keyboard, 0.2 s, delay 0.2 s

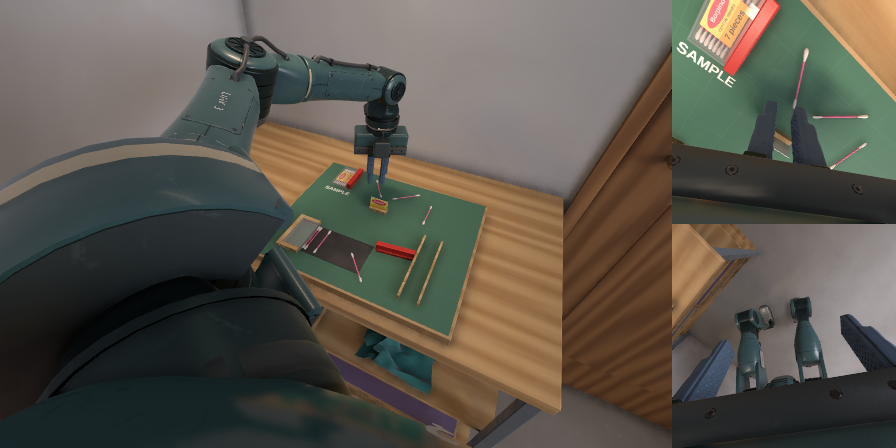R 314 239 -2, 0 100 0, 53 0 -85, 110. L 94 430 620, 0 100 -1, 100 0 -2, 17. Base. Head 58 43. Camera 500, 0 68 73, 100 0 0

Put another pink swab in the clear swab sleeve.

L> d3 w3
